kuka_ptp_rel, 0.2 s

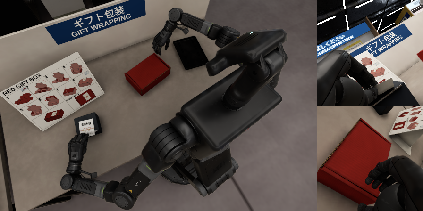R joints 63 27 -59 59 95 -80 -74, 539 -143 918, 0 -1 -100, -10 99 -1, 36, tips 15 21 124, 22 73 125, 4 73 125, -12 73 122, -27 76 109. L joints -13 40 30 58 139 -84 -108, 330 499 884, 65 -53 -54, -42 34 -84, 0, tips 15 -41 123, 20 -52 125, 4 -51 125, -12 -47 121, -27 -49 110. Torso joints 368. Base. Camera -60 317 1818, 31 -23 -92, -57 -82 1

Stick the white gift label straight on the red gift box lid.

R: GRIP(36.5)
L: PTP_REL {A1 -1.75, A2 -0.11, A3 2.25, A4 4.39, A5 0.91, A6 1.24, A7 2.89}
